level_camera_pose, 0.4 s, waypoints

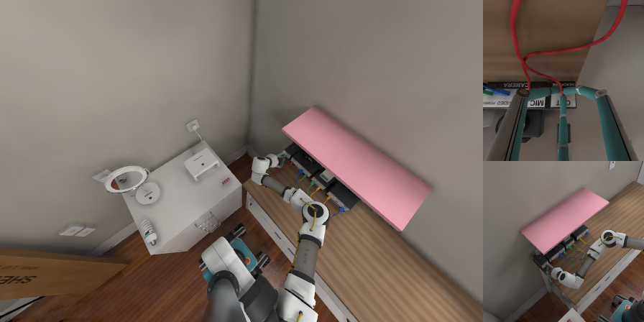R 282 960 533, 63 60 49, -29 -40 87, 6, tips 0 -10 200, 4 3 196, -12 6 199. Base. Camera 1759, 0 89 46, 100 0 0
R570740383563560549471460587006t500500500i500500500m500500500 B500500500

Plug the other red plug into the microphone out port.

R570740382563560549469462587005t500513496i491486495m500501500
